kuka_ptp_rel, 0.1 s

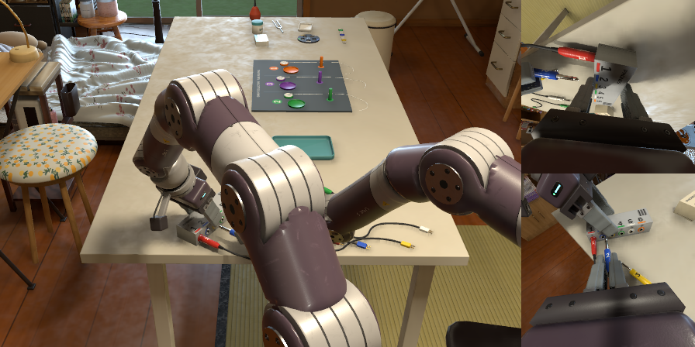R joints -50 57 13 71 144 22 26, 456 356 805, 35 76 -55, 91 -42 1, 11. L joints 41 40 26 72 46 39 -101, 514 454 796, 45 -20 -87, 41 91 0, 50. Torso joints 590. Camera -361 181 1500, 82 15 -56, 18 -98 0

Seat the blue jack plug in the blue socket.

R: PTP_REL {A1 -0.30, A2 1.93, A3 -0.52, A4 -1.90, A5 -0.13, A6 -0.50, A7 0.39}
R: GRIP(0.0)
L: GRIP(39.7)
